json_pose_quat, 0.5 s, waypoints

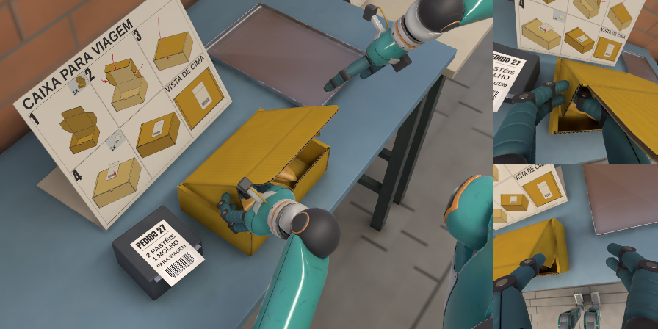R 487 -218 192, 54 15 -83, -13 -96 -25, 90, tips 0 -54 145, 12 53 147, -12 53 147. L 511 103 141, 79 -27 -56, -11 -95 30, 0, tips 0 -2 143, 12 -17 146, -12 -23 145. Base. Camera 130 600 1013, 37 -50 -78, -80 -59 0
{"right": {"position": [0.487, -0.218, 0.192], "rotation": [0.104, -0.952, 0.096, -0.271], "gripper": 0.090, "thumb": [0.000, -0.054, 0.145], "index": [0.012, 0.053, 0.147], "middle": [-0.012, 0.053, 0.147]}, "left": {"position": [0.511, 0.103, 0.141], "rotation": [0.160, 0.882, 0.018, 0.444], "gripper": 0.000, "thumb": [0.000, -0.002, 0.143], "index": [0.012, -0.017, 0.146], "middle": [-0.012, -0.023, 0.145]}, "base": [0.000, 0.000, 0.000]}

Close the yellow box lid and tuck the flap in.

{"right": {"position": [0.533, -0.196, 0.202], "rotation": [0.052, -0.982, 0.146, -0.111], "thumb": [0.000, -0.054, 0.146]}, "left": {"position": [0.512, 0.104, 0.138], "rotation": [0.158, 0.883, 0.023, 0.442], "thumb": [0.000, -0.012, 0.137], "index": [0.012, -0.013, 0.145], "middle": [-0.012, -0.020, 0.145]}}
